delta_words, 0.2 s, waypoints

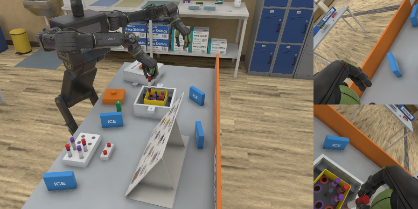R -46 628 1174, -4 100 0, 98 4 -20, 9, tips 15 33 124, 24 56 126, 6 59 125, -10 42 56, -22 42 51. L 145 570 1457, 0 100 0, -77 0 64, 30, tips 15 -24 125, 23 -69 126, 6 -69 125, -10 -40 66, -22 -39 59. Base. Camera 865, -1 57 82, 100 1 0

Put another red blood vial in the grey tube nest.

R right 37 down 1 away 38 tipright 2 close 9t501511497i499495498m500494498r500500500l501499501 L right 0 tipaway 0 open 1t500501500m500500500l500500500 B500500500
